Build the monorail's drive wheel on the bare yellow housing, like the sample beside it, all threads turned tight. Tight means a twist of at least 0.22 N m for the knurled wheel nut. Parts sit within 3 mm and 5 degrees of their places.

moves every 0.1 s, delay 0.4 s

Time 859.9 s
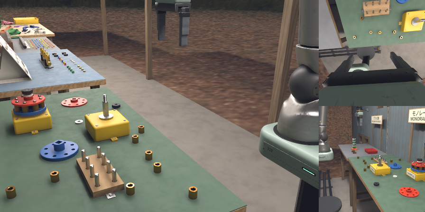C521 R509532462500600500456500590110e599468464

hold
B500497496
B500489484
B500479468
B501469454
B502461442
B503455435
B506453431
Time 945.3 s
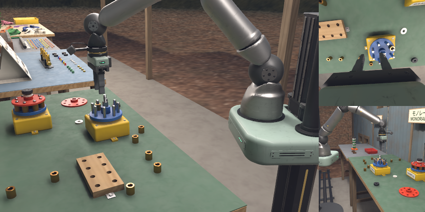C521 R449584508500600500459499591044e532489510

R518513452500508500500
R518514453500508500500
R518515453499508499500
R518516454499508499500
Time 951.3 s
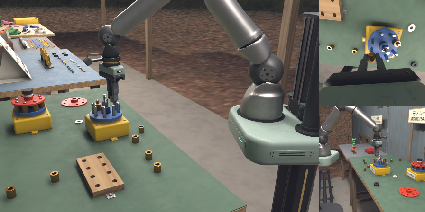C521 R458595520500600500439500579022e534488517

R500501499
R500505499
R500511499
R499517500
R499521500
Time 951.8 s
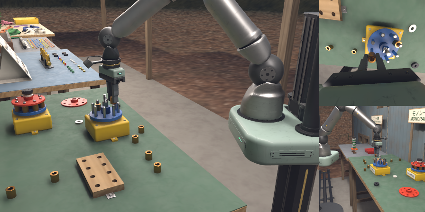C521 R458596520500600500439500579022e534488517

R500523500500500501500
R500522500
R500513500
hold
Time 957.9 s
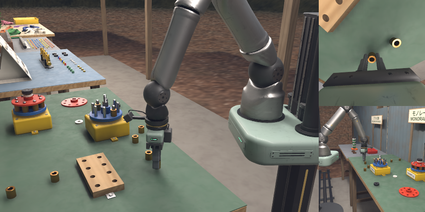C521 R498622458500600500514501599022e541486480

R476473540
R474475542
R474478543
R474480543501500500500
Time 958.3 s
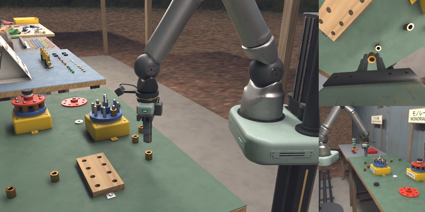C521 R489606472500600499514501599022e546480492

R473481544
R472483545
R473485545
R473487545
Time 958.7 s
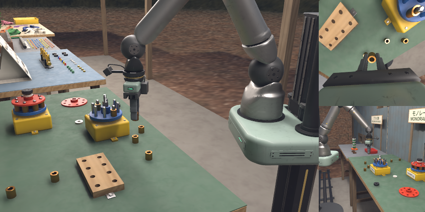C521 R479597489500600499514501599022e547479498

R472488546
R472491546
R472495546
R472500545
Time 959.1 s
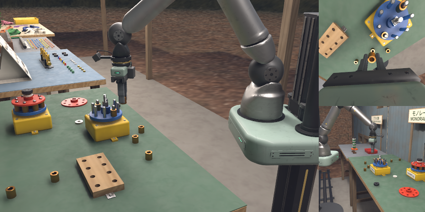C521 R466589511500600500514500599022e542482507

R475512540
R480522532
R489522518
R497516506
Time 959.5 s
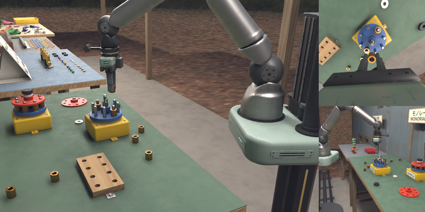C521 R453587531500600500514500599022e533488515

R500508499
hold
hold
hold
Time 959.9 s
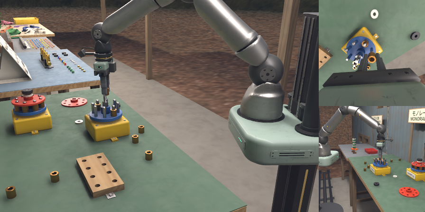C521 R448595540500600500514500599022e526496520

R500505500
R500511500
R500517500
R500521500
R499523500
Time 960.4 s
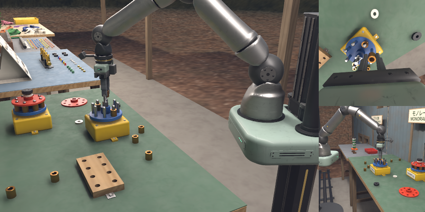C521 R448596540500600500514500599022e526496520

R500522500
R500513500
hold
hold
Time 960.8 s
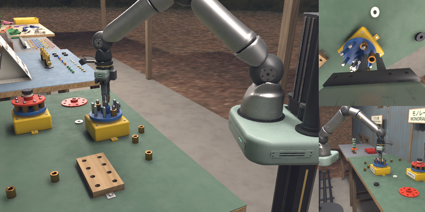C521 R448604540500600500514500599022e523499520

hold
hold
hold
hold
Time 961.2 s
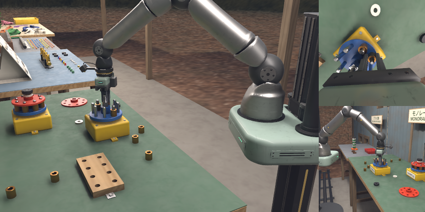C521 R448609540500600500514500599022e522501521

R500502500500500500510
R500502500500500500508
hold
hold
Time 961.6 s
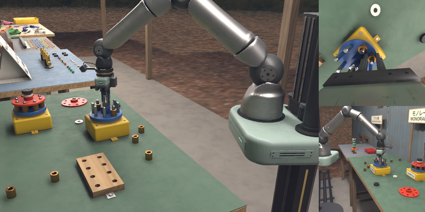C521 R448609540500600500514500599022e522501521

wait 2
R500496500500500500513
R500483500
R498467498
R494454498
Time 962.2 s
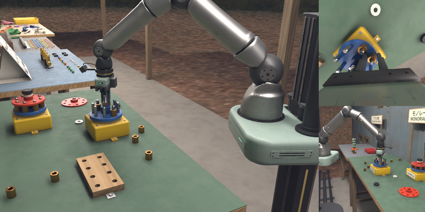C521 R448609540500600500514500599030e521501521

R488450495
R484460481
R483473462
R483487451
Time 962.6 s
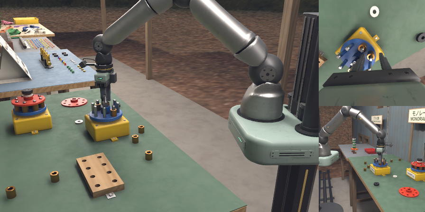C521 R447600540500600500514500599043e525497520

R485497448
R486505446
R487509446
R488512447
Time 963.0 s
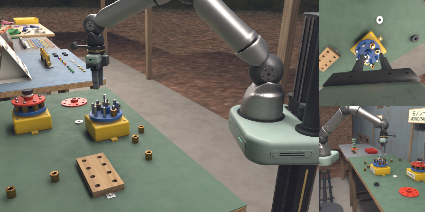C521 R440584529500600500513500599043e524496513

R488514447
R489516447
R490517448
R490519449
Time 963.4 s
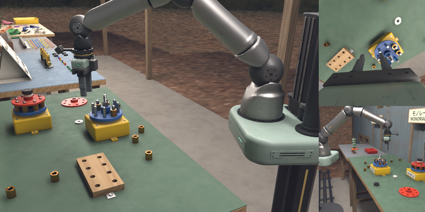C521 R435586508500600500514500599043e521499505

R490521449
R491523450
R491524451
R492527452
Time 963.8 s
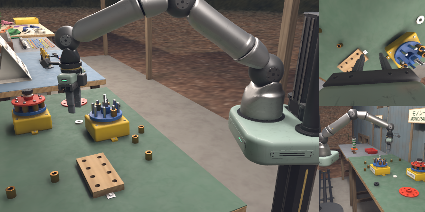C521 R430593482500600500514500599043e514509492

R492531454
R493535460
R495536469
R497528483
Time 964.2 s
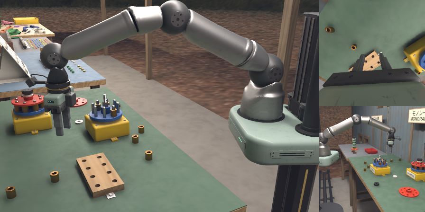C521 R426604460500600500514500599043e509523481

R498517495
R499508500
hold
hold
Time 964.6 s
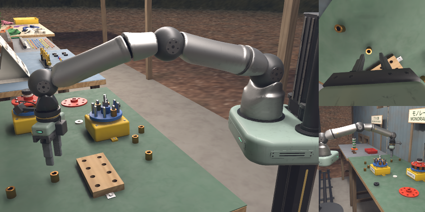C521 R423619444501600500514500599043e506539473

hold
hold
R500512500
R500523500
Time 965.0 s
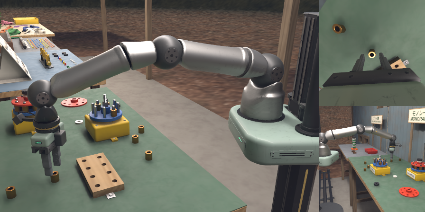C521 R423622444500600500514500599043e505541473

R500520500
R500508500
hold
hold
R500500500500500500460
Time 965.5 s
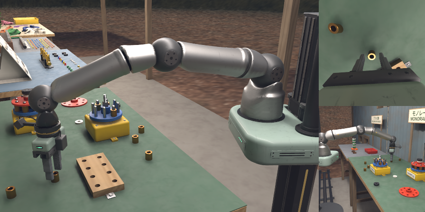C521 R423628444500600500514500599043e505544473

R500500500500500500460
R500500500500500500474
hold
R501497501
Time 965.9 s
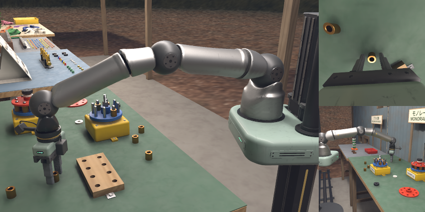C521 R423629444500600500514500599041e505545473

R502483504
R503467509
R507459520
R511460531
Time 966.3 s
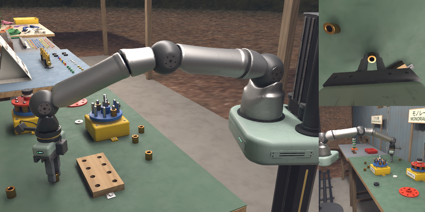C521 R423629444500600500514500599022e505544473

R514464539
R517470543
R517474545
R517477547
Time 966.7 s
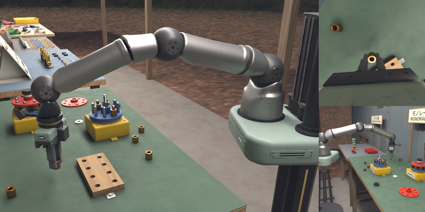C521 R425617448500600500513500599022e507532476

R518480548
R518481548
R518483549
R518486549
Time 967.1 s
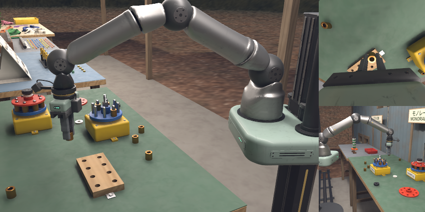C521 R431604467500600500513500599022e514512486

R519488550
R519491550
R517498547
R515504542
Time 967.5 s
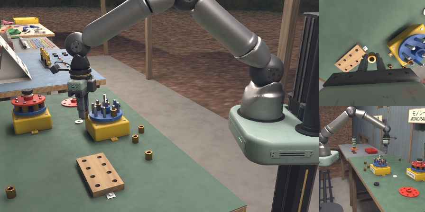C521 R440595491500600500514500599022e523497499

R509509525
R503511508
R500508500
hold
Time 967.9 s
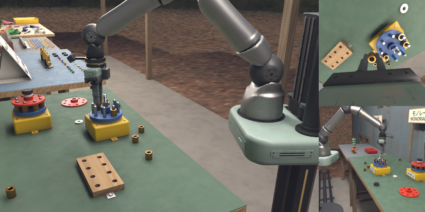C521 R448592512500600500514500599022e529491508

hold
hold
R500505499
R499511499
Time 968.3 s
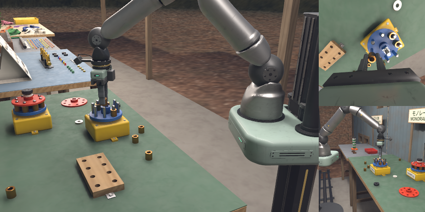C521 R450596516500600500514500599022e528492509

R499517500
R499521500
R500523500
R500522500
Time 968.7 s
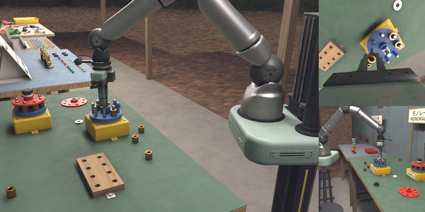C521 R450598516500600500514500599022e527493509

R500513500
hold
R500502500
hold
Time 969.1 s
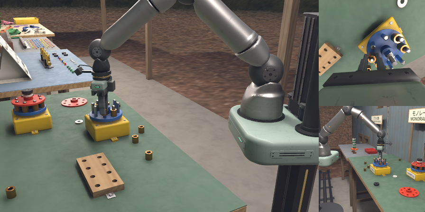C521 R450608516500600500514500599022e523497509

R500500500
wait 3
R500500500500500500510
R500500500500500500509
hold
hold
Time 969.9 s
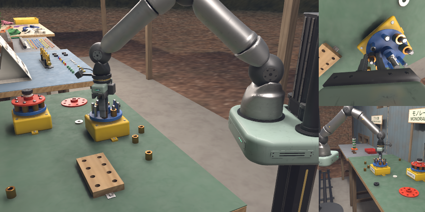C521 R450608516500600500514500599022e523497509

R500499500
R500488500
R501475499500501500513
R511472489500503500500
R524479476500506500500
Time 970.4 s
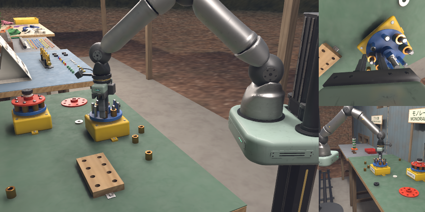C521 R450608516500600500514500599031e523497509

R533490467500508500500
R537499464500508500500
R538505463500508500500
R538508463500508500500
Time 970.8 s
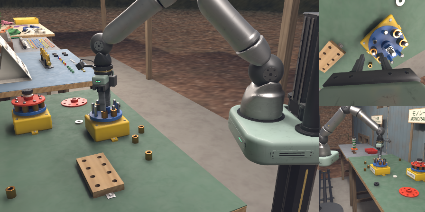C521 R455598511500600500518500598044e530490506

R537511464500508499500
R536515465500508499500
R535520466500508500500
R533525467499508500500
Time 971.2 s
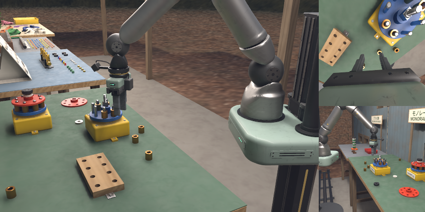C521 R469599497499600500529500596044e539484500

R526532473499508500500
R519538481500507500500
R511532490500505499500
R504520497
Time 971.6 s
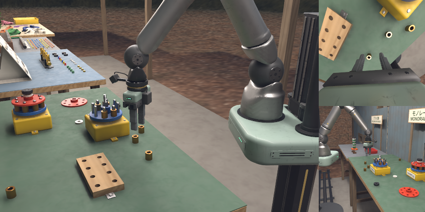C521 R486608480500600500542500591044e545481491

R501509500
R500503500
hold
hold
